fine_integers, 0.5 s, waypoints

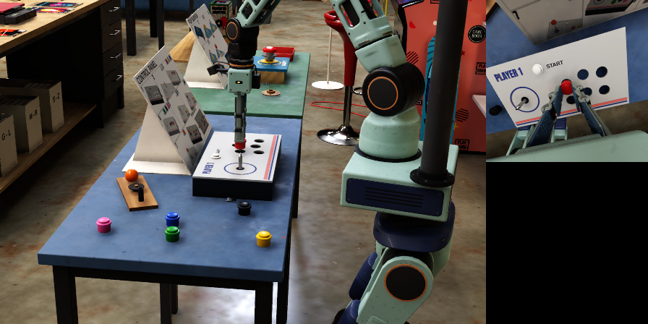R 451 -196 968, 0 1 -100, 22 -98 -1, 23. Base. Camera -147 1534 1579, 30 -88 -36, -94 -33 2
45145,-19592,96784,-31137,-3409,-1,2339,0,0,0

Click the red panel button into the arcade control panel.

45135,-19505,96251,-31145,-3393,16,91,-11,-19,-1
